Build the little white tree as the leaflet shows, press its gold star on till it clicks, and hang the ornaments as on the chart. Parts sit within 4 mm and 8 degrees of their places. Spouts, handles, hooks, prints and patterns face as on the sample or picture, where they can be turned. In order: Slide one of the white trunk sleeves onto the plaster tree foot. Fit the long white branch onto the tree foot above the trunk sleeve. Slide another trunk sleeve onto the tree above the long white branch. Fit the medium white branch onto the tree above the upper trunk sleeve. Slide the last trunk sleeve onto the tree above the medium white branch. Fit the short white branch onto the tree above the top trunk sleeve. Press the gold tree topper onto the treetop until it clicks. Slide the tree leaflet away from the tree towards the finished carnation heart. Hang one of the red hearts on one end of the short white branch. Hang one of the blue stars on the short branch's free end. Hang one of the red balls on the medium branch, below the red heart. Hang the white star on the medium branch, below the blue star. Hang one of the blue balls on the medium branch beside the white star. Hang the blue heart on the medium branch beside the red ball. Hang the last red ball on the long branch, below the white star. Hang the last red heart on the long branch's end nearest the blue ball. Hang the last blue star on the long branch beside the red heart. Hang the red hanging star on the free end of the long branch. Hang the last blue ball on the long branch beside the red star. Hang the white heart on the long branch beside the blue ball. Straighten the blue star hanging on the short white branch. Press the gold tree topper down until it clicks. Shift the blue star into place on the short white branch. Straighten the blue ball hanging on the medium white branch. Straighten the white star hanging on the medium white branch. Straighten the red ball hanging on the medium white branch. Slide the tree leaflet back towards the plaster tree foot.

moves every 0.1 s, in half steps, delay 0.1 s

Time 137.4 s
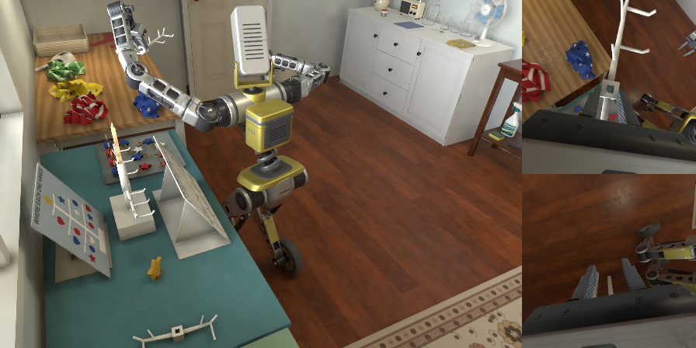C536 R517719731509600497539493408045e580679715 L374639677519582554594500466029e387641598

B431501486
B430501486
B431501485
B432501486
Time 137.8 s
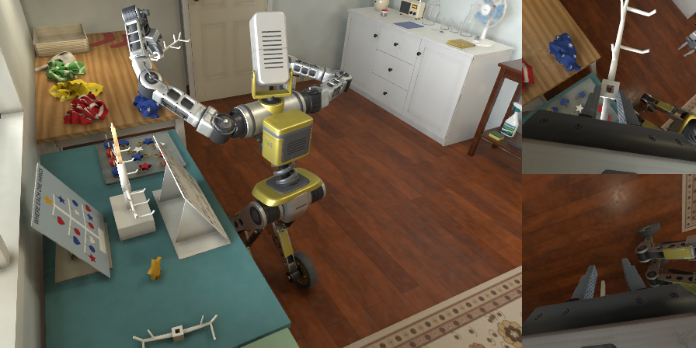C536 R540719707509600496535493407045e602679688 L394639658522582553592500462029e404641579

B436500487
B440500488
B446501489
B453501490
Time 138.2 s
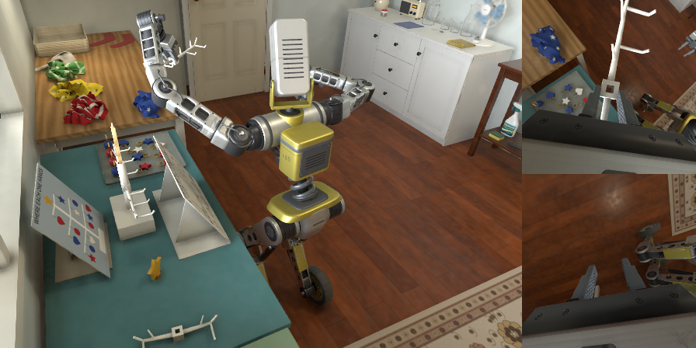C536 R561719683509600496531493405045e622679661 L413639640524582553591501458029e420641560

B461500492
B469500494
B479500495
B488500497
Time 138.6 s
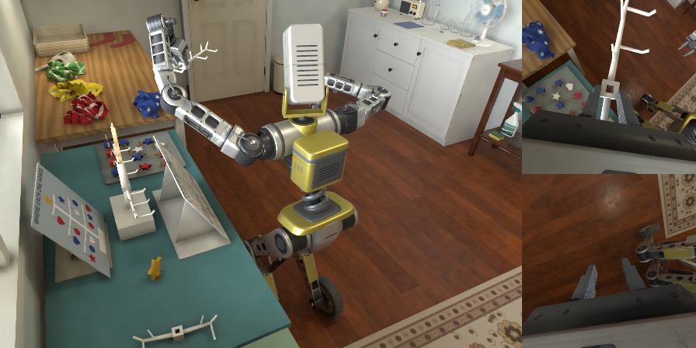C536 R573719667509600496529493404045e634679644 L425639629525582552590501456029e429641548

B497500501
B503500509
B507500519
B509500530
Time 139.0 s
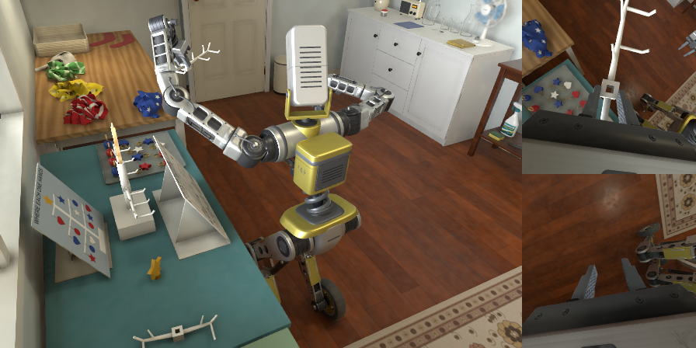C536 R574719665509600496529493405045e635679642 L425639626525582552590501456029e430641546

R498500500 L498500498 B512501540
B514501549
B517501558
B519501565
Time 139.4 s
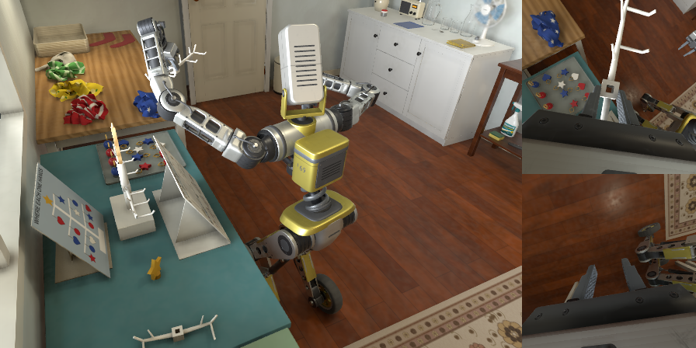C536 R557719672509600497540493409045e620679656 L414639616519582554594500467029e428641536

R497500501 B521501571
L499500497 B523501575
L499500497 B524502579
B525502581
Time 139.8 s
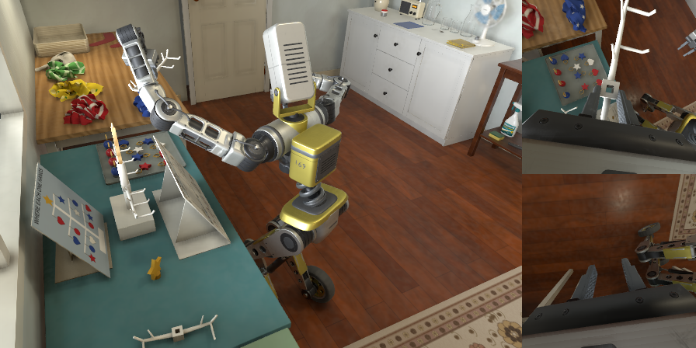C536 R525719678510600499558493419045e590679676 L397639594507582557599500487029e427641519

B524502581
B524502579
B523502576
B522501573
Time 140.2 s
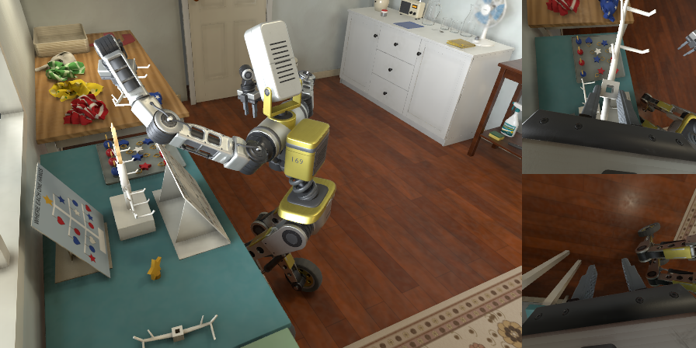C536 R487719677510600501576493435045e551679691 L383639564493582557599500511029e430641499

B520501568
B518501561
B516501552
R503500500 L501500502 B514501544
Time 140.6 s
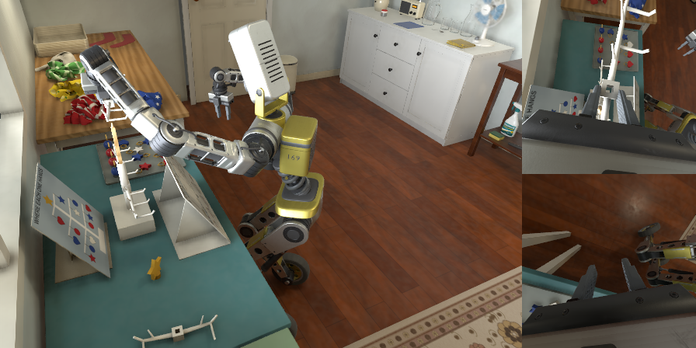C536 R456719669510599503587493452045e516679696 L377639538482582555595500531029e437641484

B511500534
L499500503 B507500524
B503500513
R503500501
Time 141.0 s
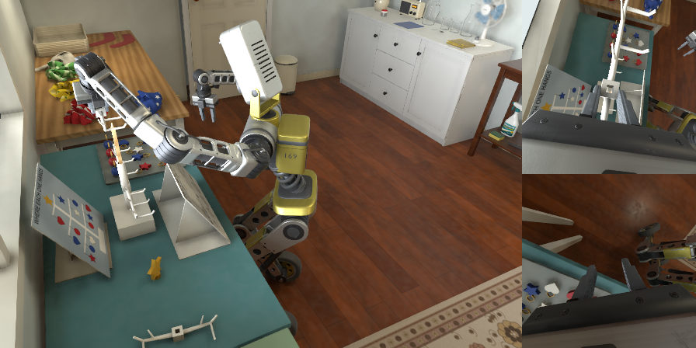C536 R440719663509599504592493461045e497679695 L376639523476582552591500541029e441641476

L501498502
R501500502
hold
hold
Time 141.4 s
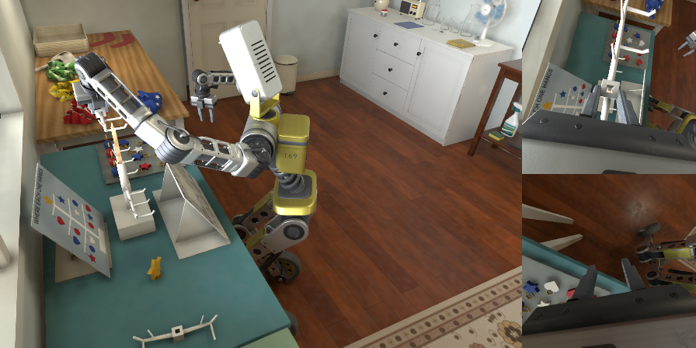C536 R440719662509600504592493462045e496679695 L376639523476582552591500542029e441641476

L506500506
L511502514
L517506520
L519512524
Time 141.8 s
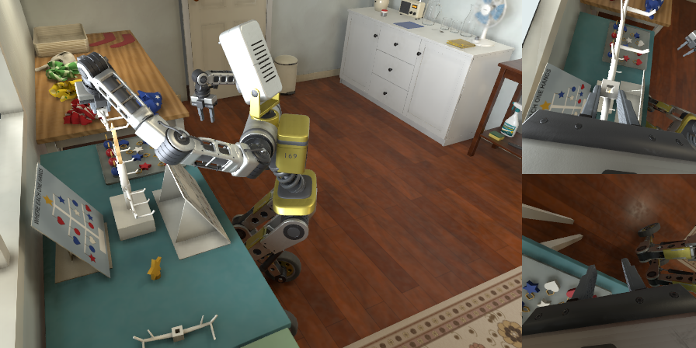C536 R440719662509600504592493462045e496679695 L378639525475582552591501542029e442641475

L517512520
L511510514502498499500
hold
L501502502
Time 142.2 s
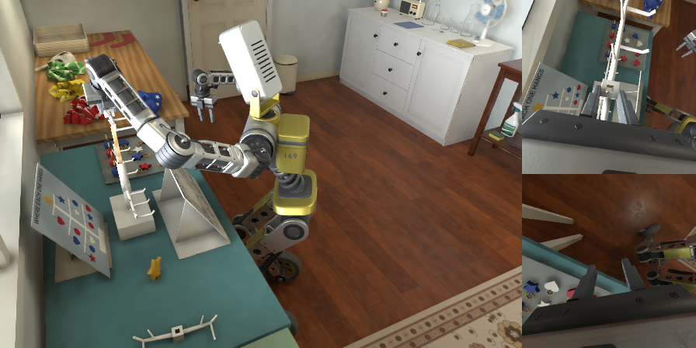C536 R440719662509600504592493462045e496679695 L380642529475582552590500543029e443643472

hold
hold
L502506499
L502514499
L502526499
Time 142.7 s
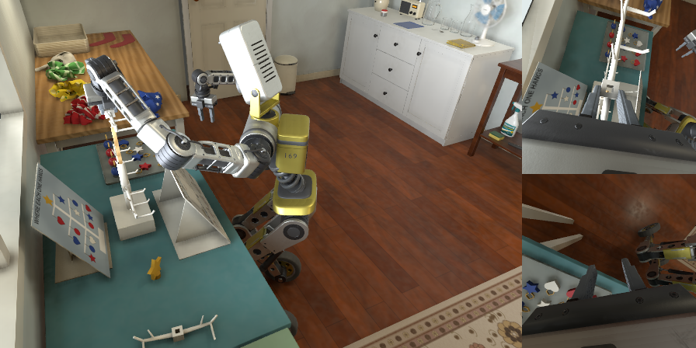C536 R440719662509600504592493462045e496679695 L381643529475582552590500543029e443643472

L500534500
L500540500
L500540500
L502536499
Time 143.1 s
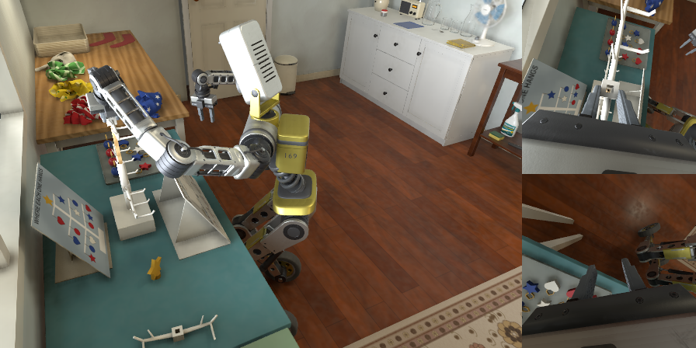C536 R440719662509600504592493462045e496679695 L381650529475582552590500543029e443647468

L502534499
L499544498
L499560498
L499576498
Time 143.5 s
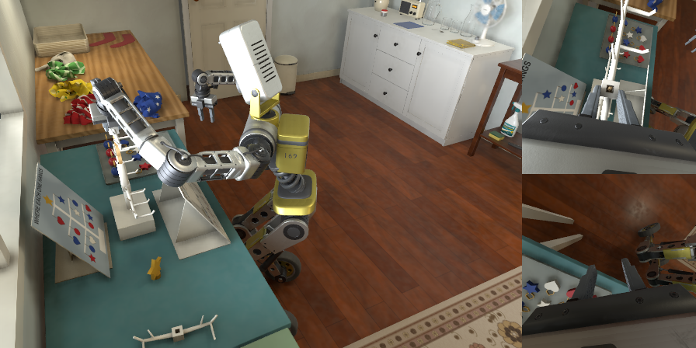C536 R440719662509600504592493462045e496679695 L381659529475581553590500543029e444652464

L502586499497500499500
L502590499
L502586499
L499570498
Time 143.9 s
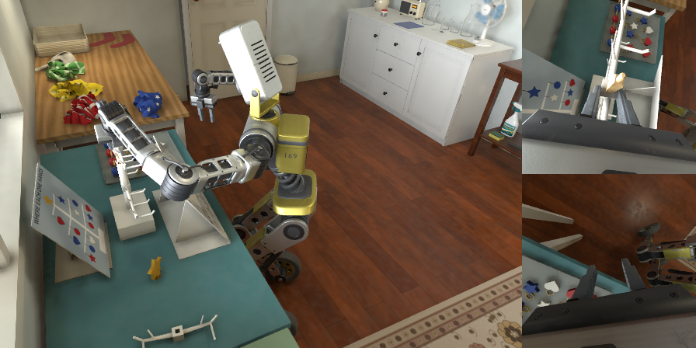C536 R440719662509600504592493462045e496679695 L381678529475582552590500543029e446659459

L499552498
L502530499
L502514499
hold
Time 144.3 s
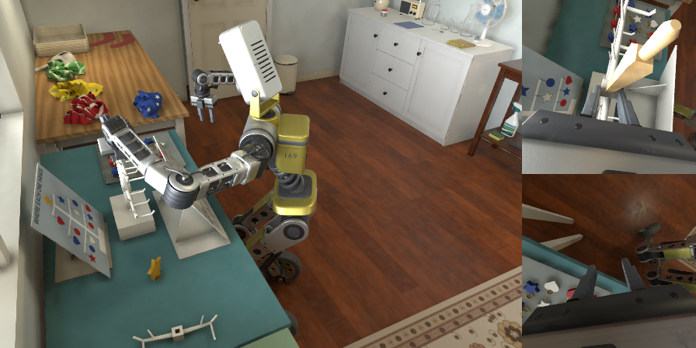C536 R440719662509600504592493462045e496679695 L381687529475582552590500543029e447664456

L499502498
hold
hold
L502500499500500500516
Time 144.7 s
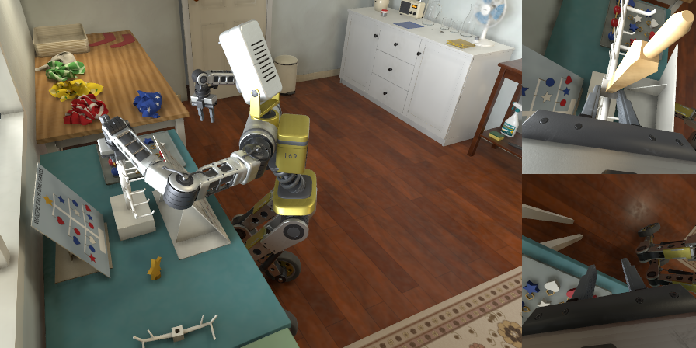C536 R440719662509600504592493462045e496679695 L381688529475582552590500543029e447665456

hold
hold
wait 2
L500498500
L501496497
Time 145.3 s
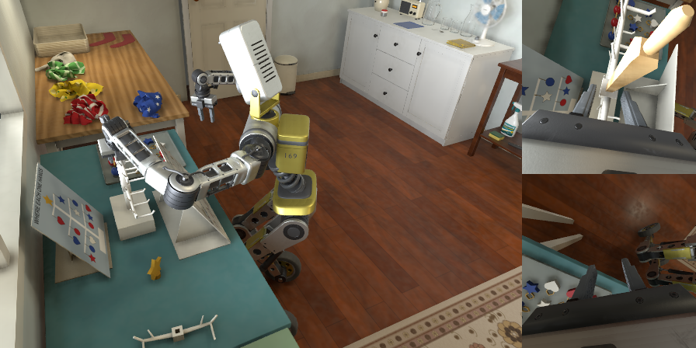C536 R440719662509600504592493462045e496679695 L381688528475582552590500543045e448665456

L504486491
L506474483498502501500
L507458468492512507500
L506448455483524515500e509474499
